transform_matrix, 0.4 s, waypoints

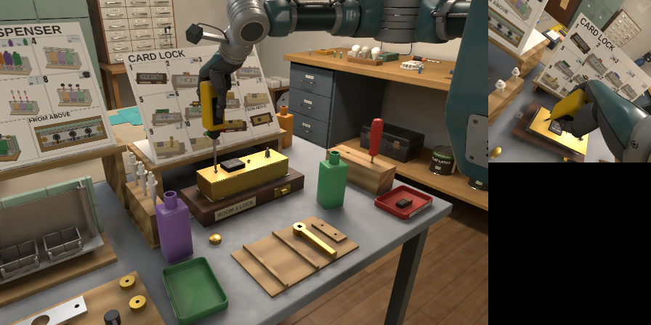R 604 162 1062, 0 5 -100, 100 7 1, 36, tips 14 20 124, 23 71 125, 7 71 125, -10 43 56, -22 42 51. Camera -84 472 1288, 78 -44 -44, -50 -87 -1
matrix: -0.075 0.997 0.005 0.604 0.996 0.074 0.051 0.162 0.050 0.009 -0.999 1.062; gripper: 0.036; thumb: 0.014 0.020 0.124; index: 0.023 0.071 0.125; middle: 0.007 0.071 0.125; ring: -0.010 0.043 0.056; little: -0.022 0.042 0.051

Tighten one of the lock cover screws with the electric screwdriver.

matrix: -0.075 0.997 0.005 0.604 0.996 0.074 0.051 0.162 0.050 0.009 -0.999 1.059; gripper: 0.022; thumb: 0.016 0.049 0.115; index: 0.022 0.057 0.122; middle: 0.006 0.056 0.119; little: -0.021 0.042 0.051
